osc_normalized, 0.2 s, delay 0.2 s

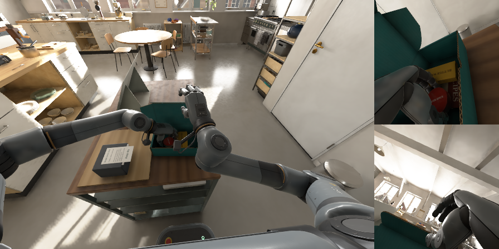R 510 -28 1138, 84 27 -48, 50 -4 86, 36, tips 17 21 123, 26 73 124, 6 73 125, -15 74 121. L 514 55 888, 0 -1 -100, -45 90 -1, 48, tips 17 -16 123, 27 -80 125, 6 -80 125, -15 -74 121. Base. Camera 128 -7 1414, 69 -6 -72, -9 -100 0

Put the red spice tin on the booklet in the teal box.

[0.000, -0.001, -0.003, 0.000, 0.000, 0.000, 0.24, 0.000, 0.000, 0.000, 0.000, 0.000, 0.000, 0.000, 0.000, 0.000, 0.000, 0.000, 0.000, 0.000, 0.001, 0.026, 0.000, 0.000, 0.000, -0.07, 0.006, 0.007, 0.000, 0.000, -0.023, 0.001, 0.000, -0.020, 0.001, 0.002, -0.008, 0.000, 0.000, 0.000, 0.000]
